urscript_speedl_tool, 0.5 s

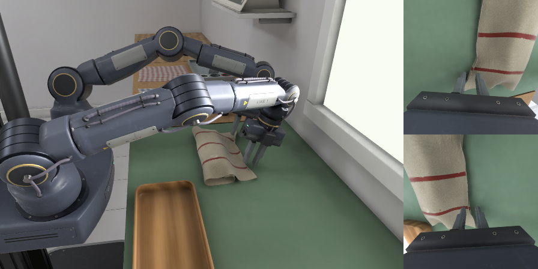R 152 509 765, -31 95 -5, 94 31 15, 22. L 130 509 940, -31 95 -4, -94 -32 -15, 22. Base. Camera 538, 0 48 88, 100 -1 0

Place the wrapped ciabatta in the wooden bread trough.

speedl(in_tool([0.006, -0.019, -0.061, -0.12, 0.00, 0.00]), a=5) # right
rq_move(111) # right
speedl(in_tool([-0.036, 0.032, -0.074, 0.14, 0.00, 0.00]), a=5) # left
rq_move(203) # left
set_base([0.000, 0.000, 0.000])
